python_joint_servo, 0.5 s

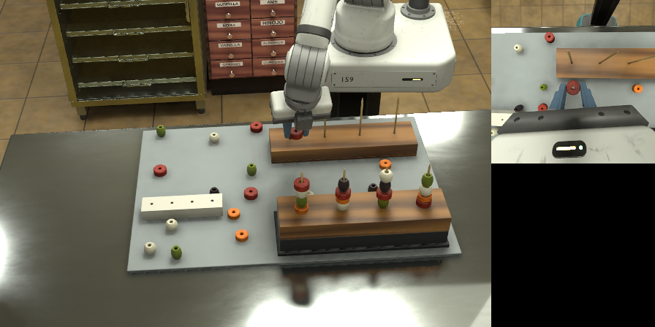R joints 16 31 102 -11 67 -21, 492 -164 1014, -37 -8 -93, -19 98 -1, 27. Torso joints 554. Camera 1651 -162 1930, -75 -7 -65, -6 100 -4
arm.servo_j([0.277, 0.543, 1.784, -0.194, 1.166, -0.360])
arm.gripper.move(0.027)
torso.move(0.554)

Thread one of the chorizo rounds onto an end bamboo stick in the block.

arm.servo_j([0.060, 0.400, 1.921, -0.120, 1.190, -0.226])
arm.gripper.move(0.017)
